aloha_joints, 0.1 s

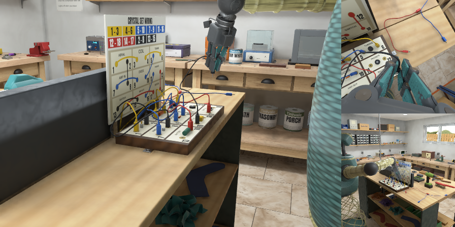R joints 134 67 55 125 -95 -83 82, 645 -371 1067, 33 -17 -93, -47 -89 0, 11. Torso joints 604. Base. Camera 52 684 1219, 57 -77 -27, -80 -60 2
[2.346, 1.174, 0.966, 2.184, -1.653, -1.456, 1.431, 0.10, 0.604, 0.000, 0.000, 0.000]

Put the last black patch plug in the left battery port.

[2.352, 1.152, 1.005, 2.218, -1.605, -1.418, 1.300, 0.02, 0.604, 0.000, 0.000, 0.000]
